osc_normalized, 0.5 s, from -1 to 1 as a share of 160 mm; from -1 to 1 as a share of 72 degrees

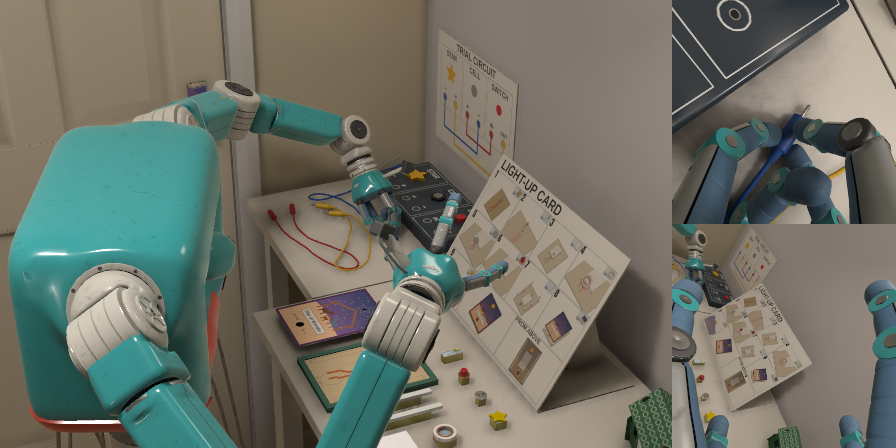R 437 -195 432, 32 94 -11, 94 -33 -12, 126, tips 0 -73 123, 72 0 123, 0 72 123, -72 0 123. L 416 586 13, 35 -55 -76, 41 -63 65, 0, tips 0 18 123, 12 0 124, 0 17 79, -9 0 124. Base. Camera 290 -1390 1159, 1 87 -50, 100 -2 -2

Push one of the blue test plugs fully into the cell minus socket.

[-0.003, 0.000, 0.001, 0.000, 0.000, 0.000, -1.00, 0.000, 0.000, 0.000, 0.000, 0.000, 0.000, 0.000, 0.000, 0.000, 0.000, 0.000, 0.000, 0.002, -0.001, -0.029, 0.000, 0.000, 0.000, 1.00, 0.000, 0.000, 0.000, -0.081, 0.019, -0.031, 0.000, 0.000, 0.000, 0.062, 0.013, -0.031, 0.000, 0.000, 0.000]
